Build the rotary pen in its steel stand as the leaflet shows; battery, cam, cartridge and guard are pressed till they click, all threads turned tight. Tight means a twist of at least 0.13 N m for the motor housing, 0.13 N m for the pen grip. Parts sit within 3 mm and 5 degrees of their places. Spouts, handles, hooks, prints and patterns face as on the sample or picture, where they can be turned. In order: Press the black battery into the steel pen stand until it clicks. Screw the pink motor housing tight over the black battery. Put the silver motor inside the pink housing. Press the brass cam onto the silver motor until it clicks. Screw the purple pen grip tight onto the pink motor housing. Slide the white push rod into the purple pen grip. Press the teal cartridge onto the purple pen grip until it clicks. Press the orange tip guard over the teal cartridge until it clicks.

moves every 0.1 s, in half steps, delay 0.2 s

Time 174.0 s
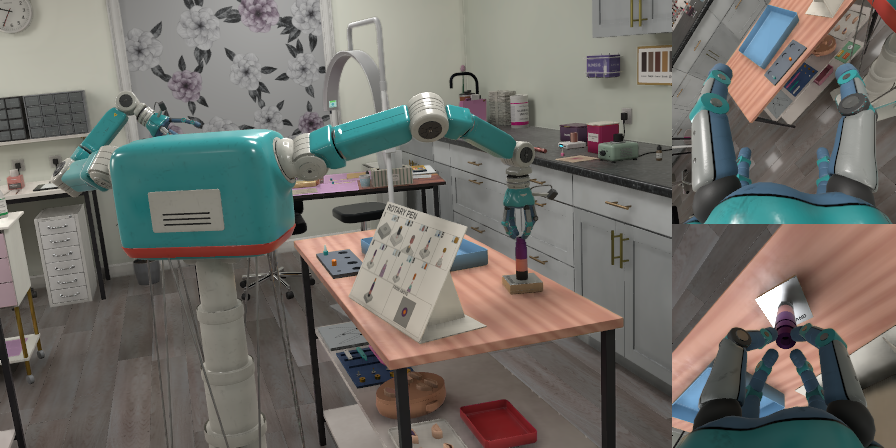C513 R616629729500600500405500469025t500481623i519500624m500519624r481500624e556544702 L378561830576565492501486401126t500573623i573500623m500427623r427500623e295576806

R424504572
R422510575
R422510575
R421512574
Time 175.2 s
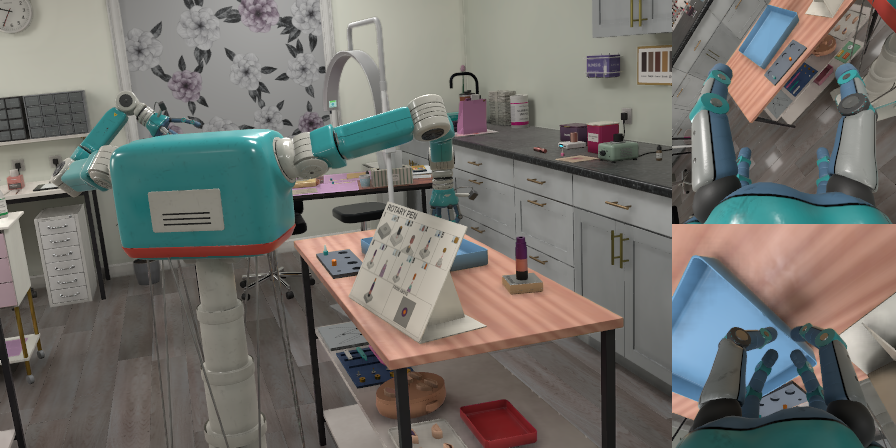C513 R569635775500600501405501468026t500481623i519500624m500520623r481500623e559548712 L378561830576565492501486401126t500573623i573500623m500427623r427500623e295576806

R417512568
R417512568
R416512567
R417512565500498500500
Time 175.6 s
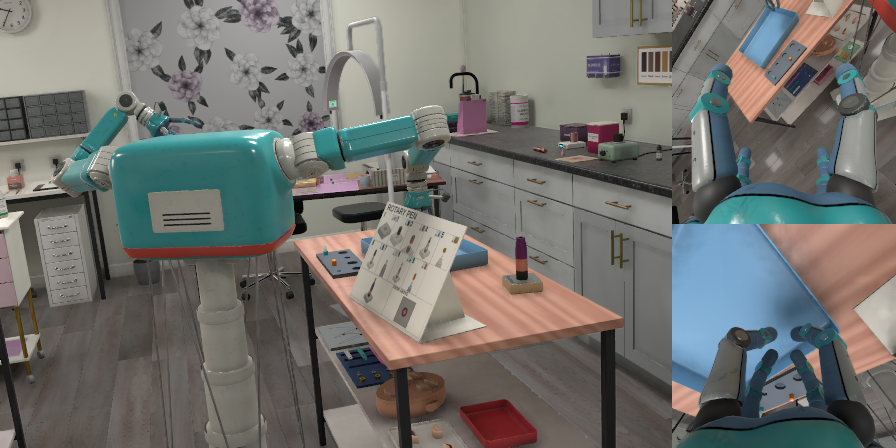C513 R551638790500600500405500467026t500481623i519500624m500520623r481500623e559556726 L378561830576565492501486401126t500573623i573500623m500427623r427500623e295576806

R416512567e483532578
R416512567e476530583
R414512566e471532580
R415512564e464534579
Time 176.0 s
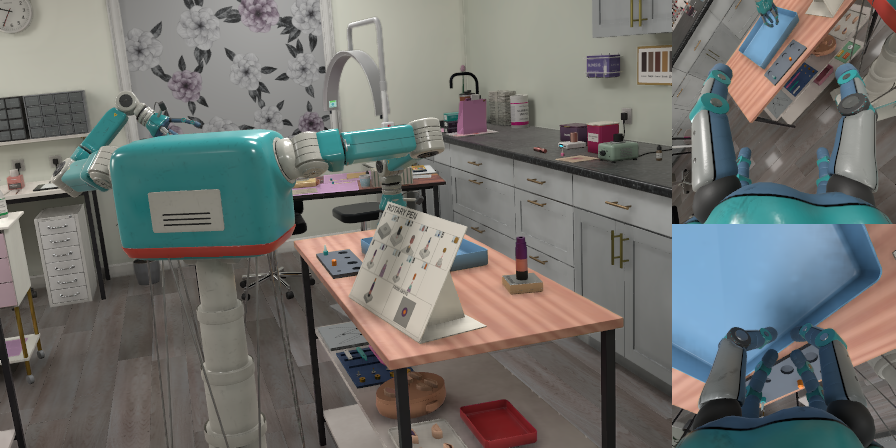C513 R533641805500600500406500467026t500481623i519500624m500520623r481500623e556563743 L378561830576565492501486401126t500573623i573500623m500427623r427500623e295576806

R417510565e458530577
R415512564e449530581
R415512564e444524578
R415512564500498500500
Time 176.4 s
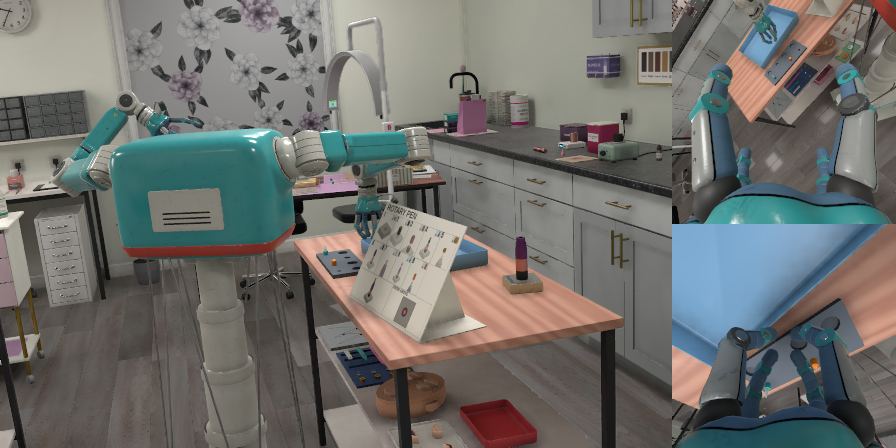C513 R517644817500600500406500467026t500481623i519500624m500520623r481500623e549569756 L378561830576565492501486401126t500573623i573500623m500427623r427500623e294575806

R415510564
R415510564
R416514563
R423516558
